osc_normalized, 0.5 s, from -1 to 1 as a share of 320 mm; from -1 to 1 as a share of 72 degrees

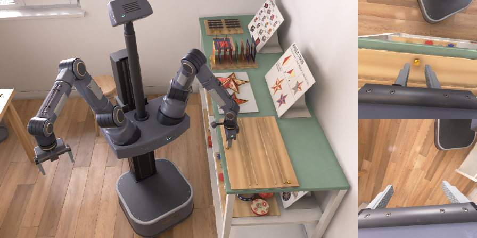R 284 -516 292, 0 0 -100, 0 100 0, 110. L 392 305 54, 0 0 -100, -88 48 0, 34. Base. Camera 1306 -501 1355, -64 36 -68, 51 86 -3

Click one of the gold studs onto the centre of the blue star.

[0.000, 0.000, 0.000, 0.000, 0.000, 0.000, -1.00, 0.002, -0.005, -0.091, -0.004, 0.006, 0.000, 0.39, 0.000, 0.000, 0.000]
